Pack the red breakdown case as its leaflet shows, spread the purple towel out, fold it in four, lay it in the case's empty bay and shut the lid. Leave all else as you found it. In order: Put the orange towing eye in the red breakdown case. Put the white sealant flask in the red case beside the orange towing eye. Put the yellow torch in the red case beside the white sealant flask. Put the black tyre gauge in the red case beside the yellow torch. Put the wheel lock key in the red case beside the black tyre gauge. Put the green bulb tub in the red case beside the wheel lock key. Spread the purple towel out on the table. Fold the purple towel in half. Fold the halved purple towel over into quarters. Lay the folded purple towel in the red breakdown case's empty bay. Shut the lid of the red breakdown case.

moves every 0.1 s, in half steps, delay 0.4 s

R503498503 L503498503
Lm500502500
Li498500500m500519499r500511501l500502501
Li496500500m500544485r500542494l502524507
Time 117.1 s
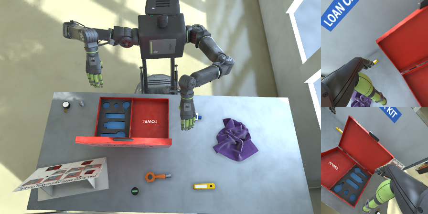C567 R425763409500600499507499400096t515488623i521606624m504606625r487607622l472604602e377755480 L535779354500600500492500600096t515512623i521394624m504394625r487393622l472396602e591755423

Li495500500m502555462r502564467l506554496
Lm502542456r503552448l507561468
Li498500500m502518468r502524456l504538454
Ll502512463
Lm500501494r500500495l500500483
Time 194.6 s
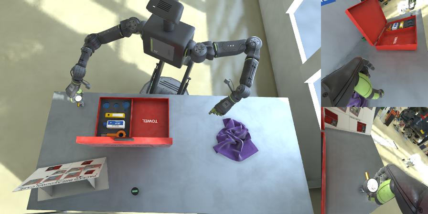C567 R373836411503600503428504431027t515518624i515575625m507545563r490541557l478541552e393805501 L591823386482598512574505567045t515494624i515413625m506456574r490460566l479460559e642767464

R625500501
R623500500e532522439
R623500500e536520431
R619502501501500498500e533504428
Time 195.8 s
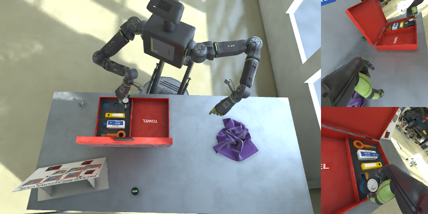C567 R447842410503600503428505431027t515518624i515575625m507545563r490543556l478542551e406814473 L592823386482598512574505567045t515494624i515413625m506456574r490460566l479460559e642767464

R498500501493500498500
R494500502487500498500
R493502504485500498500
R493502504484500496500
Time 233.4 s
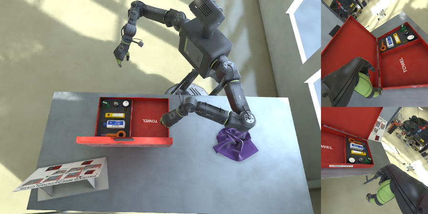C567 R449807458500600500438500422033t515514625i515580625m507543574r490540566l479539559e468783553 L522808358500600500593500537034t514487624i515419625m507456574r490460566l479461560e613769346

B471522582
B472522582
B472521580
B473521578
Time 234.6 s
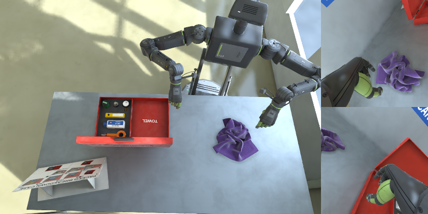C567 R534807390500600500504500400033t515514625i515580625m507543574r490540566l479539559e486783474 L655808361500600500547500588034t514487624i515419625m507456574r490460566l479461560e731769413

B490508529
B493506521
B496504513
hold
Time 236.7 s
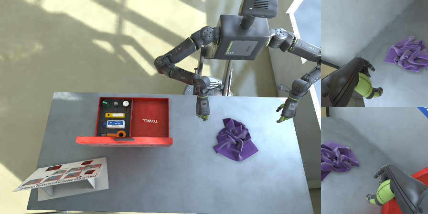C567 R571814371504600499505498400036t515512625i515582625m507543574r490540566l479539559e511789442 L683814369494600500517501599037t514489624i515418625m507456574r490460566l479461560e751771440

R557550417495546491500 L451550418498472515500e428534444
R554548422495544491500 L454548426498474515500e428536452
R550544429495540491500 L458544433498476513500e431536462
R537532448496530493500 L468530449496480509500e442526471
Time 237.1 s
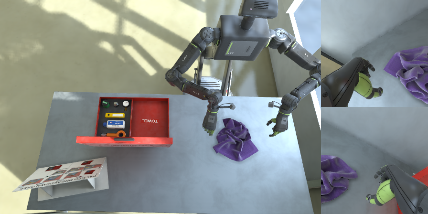C567 R584826352511599495470499405036t515512625i515582625m507543574r490540566l479539559e529798427 L671826351483598498495501600037t515489624i515418625m507456574r490460566l479461560e738778425

R524520466499522496500 L480518468497486505500e459514481
R510508485 L490506486
R503500497 L495500497498498501500
hold
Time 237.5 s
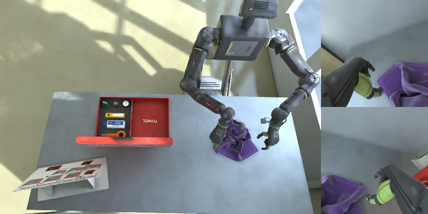C567 R595837334515598489441500419036t515512625i515582625m507543574r490540566l479539559e551802416 L661837333473596494476500597037t515489624i515418625m507456574r490460566l479461560e723785415

hold
R498512501 L499512502
R498530501498502499500 L501530502
R498550501 L501550502
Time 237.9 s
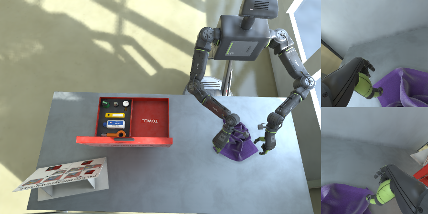C567 R599840329515598487433500425036t515512625i515582625m507543574r490540566l479539559e559801414 L658840329471595491470500595037t515489624i515418625m507456574r490460566l479461560e718787413

R499562502 L499562502
R499564502e510518507 L497564503
R499558502 L499558502
R499544502 L501546504
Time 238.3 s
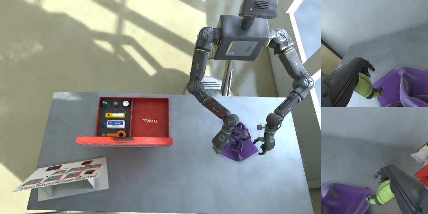C567 R599844328516598486433500426036t515512625i515582625m507543574r490540566l479539559e560803414 L658844329471595491470500595037t515489624i515418625m507456574r490460566l479461560e717788413

R501532504t500505500i500495500 L499532504499500502500t500495500i501505500
R502518506 L498514507i500505500
R503518510i500495500 L496514509i500505500
R504516507t500504500i500495500 L496514507501500498500t499496500i500505500
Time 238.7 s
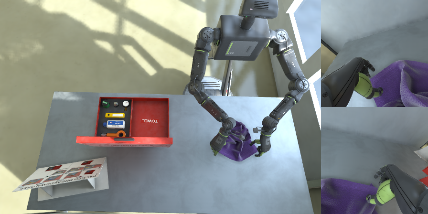C567 R598857328516598486433500426036t515512625i515582625m507543574r490540566l479539559e561807416 L658858329471595491470500595037t515489624i515418625m507456574r490460566l479461560e714795414

R504516507t499503500i500495500 L496514507i500505500
R504516507t499503500i500495500 L496514507t498497500i500505500
R502516508t500503500i500496500 L496514509t499497500i500505500
R502516508t500503500i500496500 L496514509i500505500
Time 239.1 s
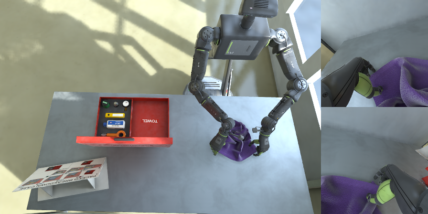C567 R599860329517597485433500426030t515516624i515578625m507543574r490540566l479539559e562809417 L658860330469595490470500595030t516485624i515422625m507456574r490460566l479461560e714798414

R502516508t500502501i500496500 L496512509t499497501i500505500
R504516507t500502501i500496500 L496512509i500505500e502500501
R502516508t500502501i500496500 L496512509t499498501i500505500
R502516508t500502501i500495500 L498514507t498498501i500505500
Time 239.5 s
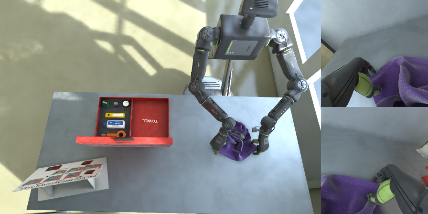C567 R600860330517598485433500426022t515520624i515572625m507543574r490540566l479539559e562809417 L657861331470595491471500596023t516480624i515428625m507456574r490460566l479461560e714798415

R502516508t500502501i500495500 L498514509t498498500i500505500
R504516507t500502501i500495500 L496514509t498497500i500505500
R505516509t500502501i501495500 L496514509t498497500i500505500
R505516509t500502501i501495500 L497514511i501505500
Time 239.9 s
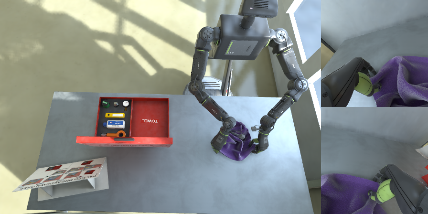C567 R601860331517598485433500426015t515525624i515568625m507543574r490540566l479539559e562809417 L657860332470595491471500596015t517475624i515433625m507456574r490460566l479461560e715797415

R505516509t500502501i501495500 L497514511t499499501i501506500
Rt500502501i500495500 L498512509t499499501i501506500
R502514506t500502501i500494500 L498510507i501506500
R499498504t500502501i501493500 L499496504t499499501i501507499
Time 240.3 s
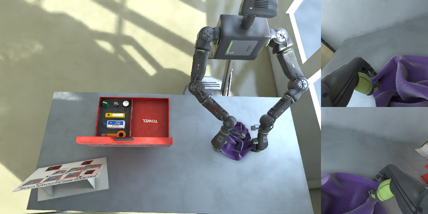C567 R602860332516598485433500426007t515531624i515562625m507543574r490540566l479539559e562810417 L656861333470595491471500596008t516470623i515439626m507456574r490460566l479461560e715797415

R497478503501498502500t500503500i501492499 L501474502499502498500t498498501i501508498
R493448498493484504500t500505500i502491498 L502444493494506493500t498497501i501507498
R488420493488468508500t499506500i501491498e449470496 L503418489487512491500t499494500i501506498e515458494
R483408490484456509500t499507500e439462497 L506406484484518488500t499492499
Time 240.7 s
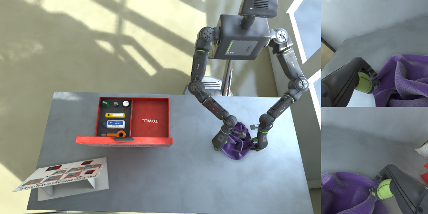C567 R603860333516598485433500426001t515535624i516559626m507543574r490540566l479539559e562810418 L656860335470595490470500596001t517466624i516444626m507456574r490460566l479461560e716797415

R482408489482450509500t500510497i502488496 L508406479483520484500t499495498i500502499
R482412487482450511500t502525490i505476489m500500498r500500498l500500498 L507410475483520484500t501483494i503516494m500500498r500500499l500500499
R481416485482454511500t504537482i507465481m500500497r500500497 L507416475483518486500t502471487i505529486m500500497r500500497l500500497
R486432487485464506500t504539480i508463478m500500497l501500497 L505434482486516489500t503463482i506537479m500500497l501500497
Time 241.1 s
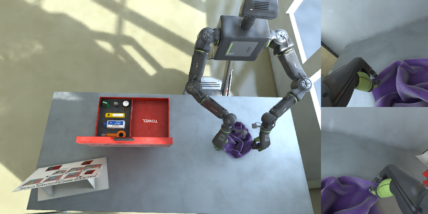C567 R601850331515597483443495418000t516536625i516555626m507543574r490540566l479539559e556807417 L656851332473596488475505597000t516466626i517448626m507456574r490460566l479461560e719792415

R490452493491474505500m500500497r500500497 L505452488490512495500m500500497r500500497
R496476499495486504500i508464478m500500497r500500497l501501498 L503474495495506497500m500500497r500500497l501499498
R499492502498496501500m500500497l501501498 Lm500500497l500500498
Rm500500497r500500497l500500498 Lt504463481m500500497r500500497l500500498
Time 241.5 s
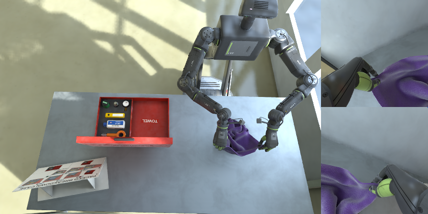C567 R597831328514596476477480405000t516537625i517552626m507544572r490540564l479539558e543799419 L658831327481596479491520598000t517464625i520448626m507456573r490460565l479461558e721783414

Rm500500497l500500498 Lm500500497r500500497l500500498
Rm500500497r500501497l500500498 Lm500500497l500499498
Rm500500497l500501498 Lm500500497r500499498l500499498
Rm500501498 Lm500500497l500499498
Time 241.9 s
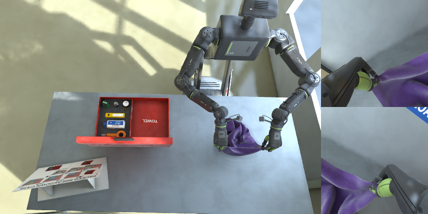C567 R596825327515595474490475404000t516537625i517551626m507544568r490540561l479540555e540797419 L659825325483596476497524597000t516463625i517448626m507456569r490460561l479460555e722780414

Rm500501498r499501498l500501499 Lm500499498r499499499
Rl500501499 Lr499499499l500499499
Rr499501499 Lm500499499
Rr500501499 Lr500499499
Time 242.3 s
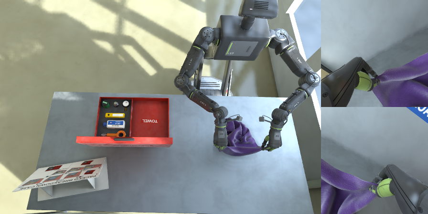C567 R596825327515595474489475404000t516537625i517551626m507544565r490541558l479540552e539797419 L659825324483596476497524597000t516463625i517448626m507456565r491460558l479460553e722781414

R501492502 L501492502r500499499
R498478501496498499500 L501478502496500499500
R498458501492496500500r500501500e493480498 L500458500491504498500r500499499e505480496
R496430499488494503500 L498430501487506498500e506470500
R496408499486492502500 L498408501485508498500e512466505
R493394498482490503500 L499396498482510497500e509462504
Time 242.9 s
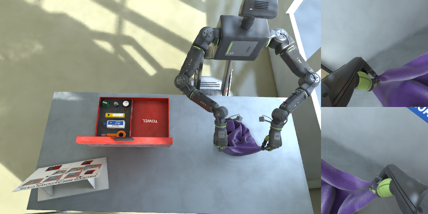C567 R596825327515595474489475404000t516537625i517551626m507545563r490542556l478542551e540797419 L659825324483596476497524597000t516463625i517448626m507455563r490458556l478458551e722780414

R493386498480490504500 L499386496480510497500e508460506
R493382496480490504500 L499382496480510497500e506460505
R493386496480490504500 L499386498480510497500e506462507
R493384496480490504500 L499384498479510498500e501460504
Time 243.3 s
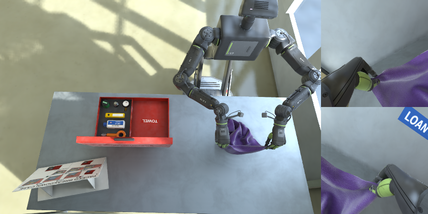C567 R595811326515593467494467406000t516537625i517551626m507545563r490543556l478542551e537791419 L659811324483593468501533595000t516463625i517448626m507455563r490457556l478458551e724775415

R495382497480490502500 L499384496479510498500
R495386497480488502500 L499386496480510497500
R493386496478490504500 L499386496480510497500
R493384496478490504500 L499386496478510496500e490460503
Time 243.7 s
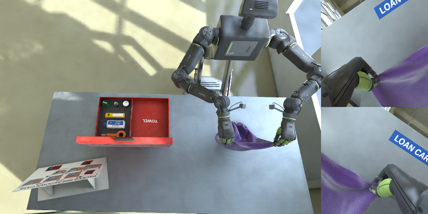C567 R594786324515588454502454411000t516537625i517551626m507545563r490543556l478542551e534782418 L659786322482588456509546588000t516463625i517448626m507455563r490457556l478458551e727766416

R493386492478490504500 L500388494479510498500
R494398479478494502500 L500398479479506498500
R493416460479498500500e532464487 L499416461477502500500
R493444440481504499500e541470484 L499442440479498500500
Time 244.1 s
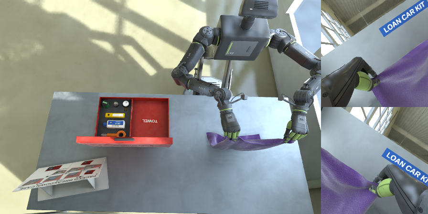C567 R593761322517580443511441420000t516537625i517551626m507545563r490543556l478542551e534772418 L659761320480581444516559579000t516463625i517448626m507455563r490457556l478458551e726757417

R494470429481508499500 L500468427482492501500
R495488426483510499500 L501486425484490503500
R495496426487512498500 L502496427487488504500
R496498428487512498500 L500500429487488504500
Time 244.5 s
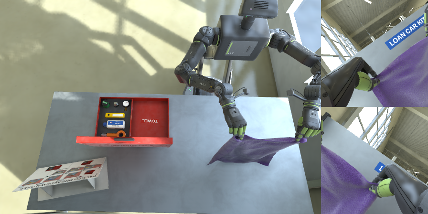C567 R591738316518571432516430431000t516537625i517551626m507545563r490543556l478542551e538763416 L658738314478571433521571568000t516463625i517448626m507455563r490457556l478458551e721750416

R498498434487512498500 L502500435487488504500
R496500451489510499500 L502500449490492503500
R497500468491508498500 L501498466494494502500
R497500482 L501498483494494502500
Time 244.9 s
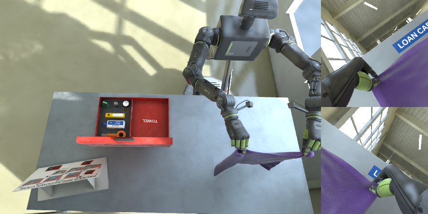C567 R590734299514563423511422438000t516537625i517551625m507545563r490543556l478542551e551760411 L658734297481563424515578561000t516463625i517448626m507455563r490457556l478458551e707750410

hold
hold
L505500509
R498500509500502500500
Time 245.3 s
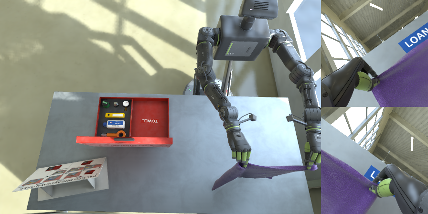C567 R589734286510557418506418444000t516537625i517551625m507545563r490543556l478542551e567755409 L658734284484557419510582556000t515463625i517448626m507455563r490457556l478458551e687750407

hold
hold
hold
hold
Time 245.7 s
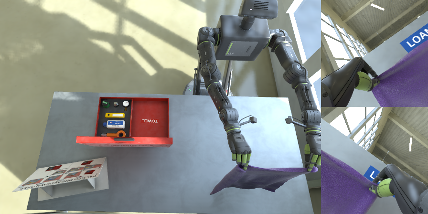C567 R589734285510556418506417444000t516537625i517551625m507545563r490543556l478542551e571752409 L658734283486556418509583555000t515463625i517448626m507455563r490457556l478458551e682750407

hold
hold
hold
hold
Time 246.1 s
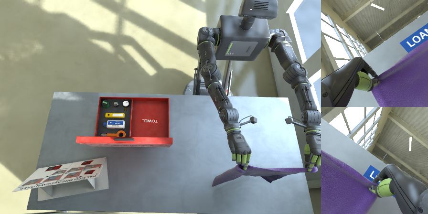C567 R589734284509556418505417444000t516537625i517551625m507545563r490543556l478542551e571752409 L658734283486556418509583555000t515463625i517448626m507455563r490457556l478458551e681750407

hold
hold
hold
hold
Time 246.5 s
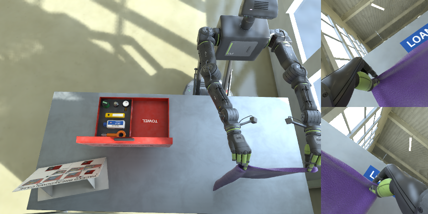C567 R589734284509556418505417444000t516537625i517551625m507545563r490543556l478542551e571752409 L658734283486556418509583555000t515463625i517448626m507455563r490457556l478458551e681750407

hold
hold
hold
hold
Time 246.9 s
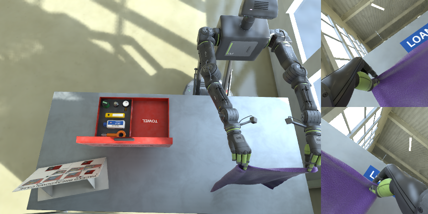C567 R589734284509556418505417444000t516537625i517551625m507545563r490543556l478542551e571752409 L658734283486556418509583555000t515463625i517448626m507455563r490457556l478458551e681750407

hold
hold
hold
hold
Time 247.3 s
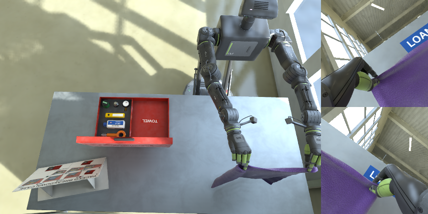C567 R589734284509556418505417444000t516537625i517551625m507545563r490543556l478542551e571752409 L658734283486556418509583555000t515463625i517448626m507455563r490457556l478458551e681750407

hold
hold
hold
hold
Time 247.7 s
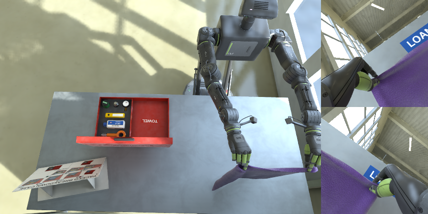C567 R589734284509556418505417444000t516537625i517551625m507545563r490543556l478542551e571752409 L658734283486556418509583555000t515463625i517448626m507455563r490457556l478458551e681750407

hold
hold
hold
hold
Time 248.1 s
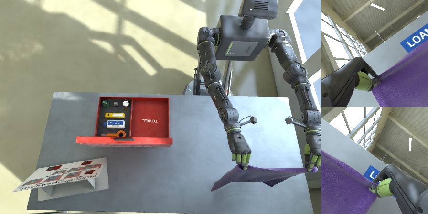C567 R589734284509556418505417444000t516537625i517551625m507545563r490543556l478542551e571752409 L658734283486556418509583555000t515463625i517448626m507455563r490457556l478458551e681750407

hold
hold
hold
hold
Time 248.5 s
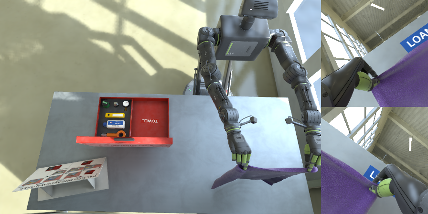C567 R589734284509556418505417444000t516537625i517551625m507545563r490543556l478542551e571752409 L658734283486556418509583555000t515463625i517448626m507455563r490457556l478458551e681750407

hold
hold
hold
hold
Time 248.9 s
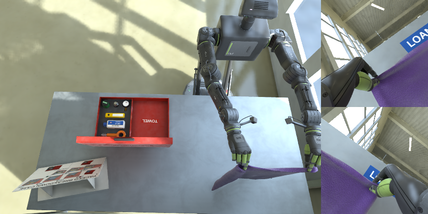C567 R589734284509556418505417444000t516537625i517551625m507545563r490543556l478542551e571752409 L658734283486556418509583555000t515463625i517448626m507455563r490457556l478458551e681750407

hold
hold
hold
hold
